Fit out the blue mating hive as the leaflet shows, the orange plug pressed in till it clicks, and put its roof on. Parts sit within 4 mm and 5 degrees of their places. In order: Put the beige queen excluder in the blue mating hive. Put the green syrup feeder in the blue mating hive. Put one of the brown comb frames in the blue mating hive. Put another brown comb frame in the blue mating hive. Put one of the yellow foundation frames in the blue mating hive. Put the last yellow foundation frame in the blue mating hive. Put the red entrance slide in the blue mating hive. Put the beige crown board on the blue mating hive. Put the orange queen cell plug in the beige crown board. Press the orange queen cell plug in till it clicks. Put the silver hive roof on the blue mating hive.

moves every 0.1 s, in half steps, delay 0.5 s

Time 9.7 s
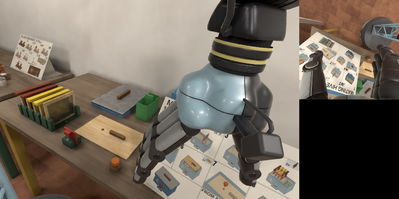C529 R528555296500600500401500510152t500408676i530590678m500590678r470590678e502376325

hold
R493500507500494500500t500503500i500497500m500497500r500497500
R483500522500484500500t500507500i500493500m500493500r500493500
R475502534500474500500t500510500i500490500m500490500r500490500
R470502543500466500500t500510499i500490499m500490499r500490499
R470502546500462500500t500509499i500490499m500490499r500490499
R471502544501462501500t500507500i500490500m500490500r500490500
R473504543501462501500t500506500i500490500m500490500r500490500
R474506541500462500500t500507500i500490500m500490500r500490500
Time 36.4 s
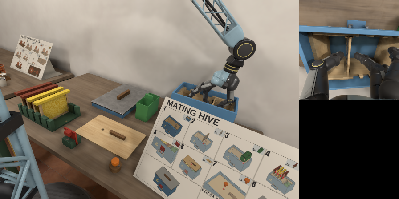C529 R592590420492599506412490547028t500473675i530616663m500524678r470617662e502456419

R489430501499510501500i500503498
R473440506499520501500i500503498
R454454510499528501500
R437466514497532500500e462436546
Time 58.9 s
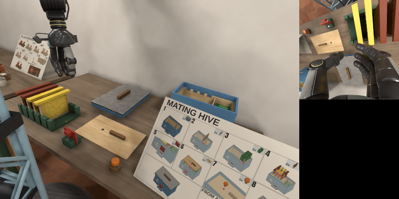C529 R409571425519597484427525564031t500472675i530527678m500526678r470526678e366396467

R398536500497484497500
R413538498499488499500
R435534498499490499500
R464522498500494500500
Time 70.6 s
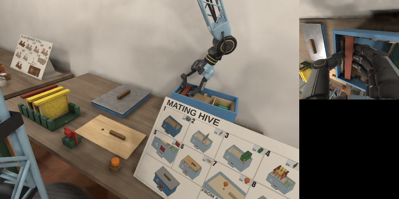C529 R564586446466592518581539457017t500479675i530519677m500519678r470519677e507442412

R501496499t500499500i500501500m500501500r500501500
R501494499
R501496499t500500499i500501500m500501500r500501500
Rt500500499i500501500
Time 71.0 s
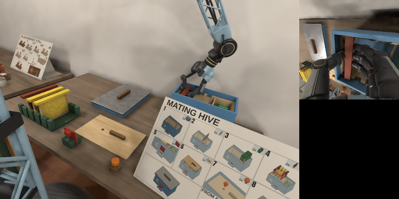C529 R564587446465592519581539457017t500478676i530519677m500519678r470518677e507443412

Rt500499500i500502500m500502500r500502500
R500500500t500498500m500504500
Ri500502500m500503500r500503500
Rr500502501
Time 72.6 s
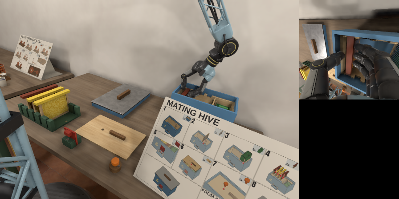C529 R565580446465592520581540457029t500473676i530525678m500525678r470525678e507437411

R395484503473508503500
R388494505469508502500
R387500504469506499500
R386504505469506496500e411478594
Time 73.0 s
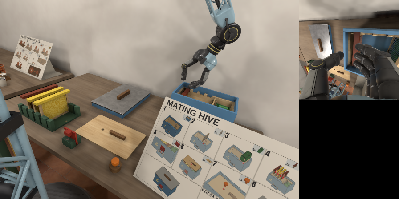C529 R557570446465593514578537450031t500472676i530526678m500526678r470526678e503422418

R387504504468504493500
R390506506468502491500
R391508505471502488500
R393512503474500485500e393494576
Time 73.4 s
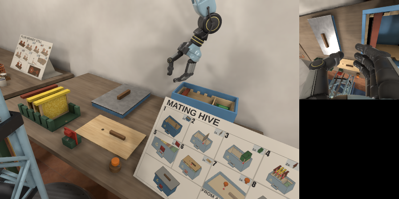C529 R534568446465594498575526439031t500472676i530526678m500526678r470526678e489411433

R395512503475498483500e387496570
R397512505478498483500
R400512504479496481500
R401512503482494481500
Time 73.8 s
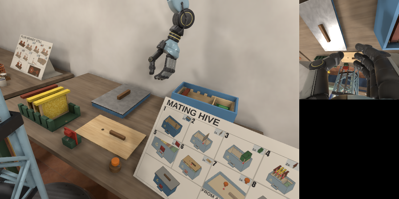C529 R513569446470594481574510433031t500472676i530526678m500526678r470526678e467408452

R401512503486492480500
R402512501489492479500e373508537
R402512501490492481500e397498523
R405512501493492481500e403496516
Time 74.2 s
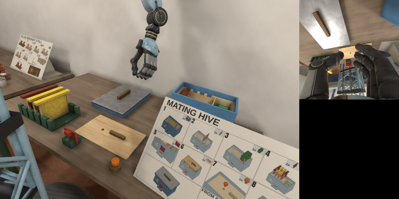C529 R491571447482592466574490433031t500472676i530526678m500526678r470526678e443408465

R405512501498490482500
R402512501499488483500
R400512502500488484500
R398514500503488484500
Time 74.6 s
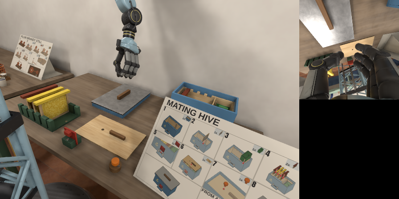C529 R471574447497590457574473438031t500472676i530526678m500526678r470526678e417408473

R395514500506486484500
R391514499508486488500
R388514499509486490500
R391514499512486492500
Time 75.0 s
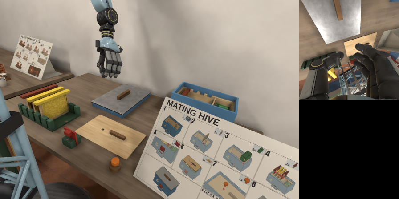C529 R450577447512589456574462444031t500472676i530526678m500526678r470526678e391410475

R391514499512486495500
R391514499513488498500
R391514499513488501500
R391512499513488503500
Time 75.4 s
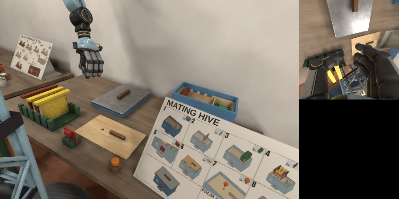C529 R425580447527589464575457450031t500472676i530526678m500526678r470526678e361412470

R398508500512488505500
R415504499509490505500
R441502501507494504500
R472502499
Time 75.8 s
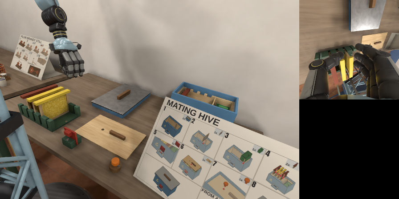C529 R404583447532591474578459453031t500472676i530526678m500526678r470526678e340411461

hold
R501500501
R501500501
B498500500
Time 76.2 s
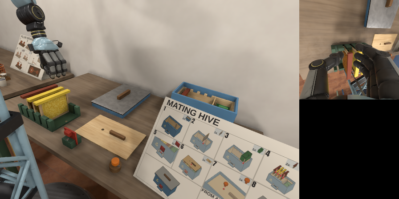C529 R383584447531594484583465457031t500472676i530526678m500526678r470526678e328409454

B487500500
B472500500
B461500500
B460500500
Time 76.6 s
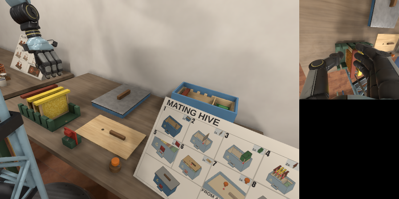C529 R382585447530594484583466457031t500472676i530526678m500526678r470526678e328409454

B468500499
B484500499
hold
hold
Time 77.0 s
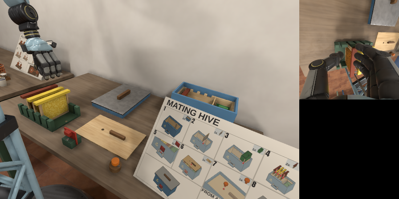C529 R381585437530594484583466457031t500472676i530526678m500526678r470526678e327409443

hold
hold
hold
hold
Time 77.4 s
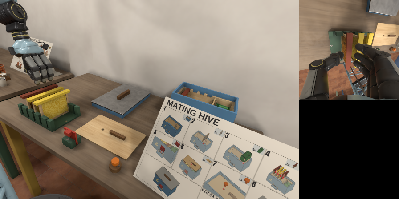C529 R380585429530594484583466457031t500472676i530526678m500526678r470526678e326409435

hold
hold
hold
hold
